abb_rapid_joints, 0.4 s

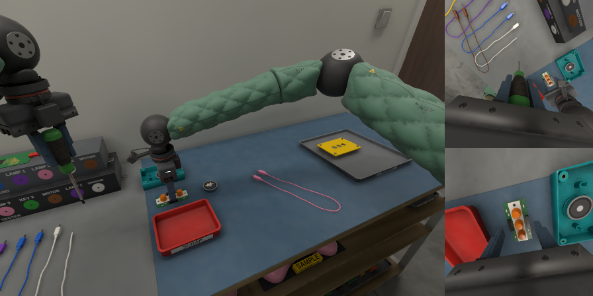R joints 110 14 -111 89 -70 75 -12, 793 100 42, 0 0 -100, 99 -15 0, 62. L joints 116 52 -96 98 108 -102 81, 762 314 266, 0 0 -100, 55 -84 0, 29. Torso joints 455. Base. Camera 267 210 487, 74 -44 -51, -53 -85 -4
T_ROB_R: MoveAbsJ [110.1,14.4,-111.2,89.4,-70.1,74.7,-12.3], vmax, fine, tool0;
T_ROB_R: g_MoveTo 61.8;
T_ROB_L: MoveAbsJ [116.4,51.8,-95.7,98.2,108.1,-102.3,80.7], vmax, fine, tool0;
T_ROB_L: g_MoveTo 29.2;
Set_torso [454.7];
Set_base [0.0,0.0,0.0];

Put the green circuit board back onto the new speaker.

T_ROB_R: MoveAbsJ [108.4,14.2,-112.0,89.7,-71.6,73.2,-11.8], vmax, fine, tool0;
T_ROB_L: g_MoveTo 10.4;
